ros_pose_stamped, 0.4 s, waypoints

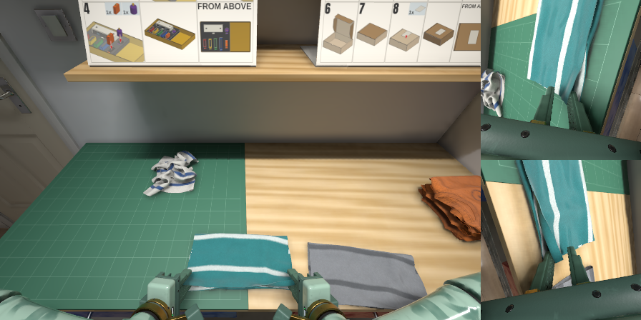R 319 -130 807, 71 18 -68, 69 0 72, 22. L 318 135 807, 70 -20 -69, -70 1 -71, 22. Base. Head 0 43. Camera 153 0 1369, 73 0 -68, 0 -100 0
right_pose: {position: {x: 0.3192, y: -0.1296, z: 0.8075}, orientation: {x: 0.622, y: 0.674, z: 0.335, w: 0.217}}
right_gripper: {position: 0.0223}
left_pose: {position: {x: 0.3184, y: 0.1352, z: 0.8073}, orientation: {x: -0.618, y: 0.680, z: -0.334, w: 0.210}}
left_gripper: {position: 0.0218}
base: {forward: 0.0000, left: 0.0000, turn_left: 0.000}
head: {pan: 0.001, tilt: 0.750}

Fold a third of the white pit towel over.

right_pose: {position: {x: 0.3045, y: -0.1317, z: 0.8228}, orientation: {x: 0.647, y: 0.694, z: 0.288, w: 0.126}}
left_pose: {position: {x: 0.3039, y: 0.1382, z: 0.8215}, orientation: {x: -0.630, y: 0.712, z: -0.289, w: 0.109}}
base: {forward: 0.0002, left: 0.0000, turn_left: 0.000}
head: {pan: 0.002, tilt: 0.751}
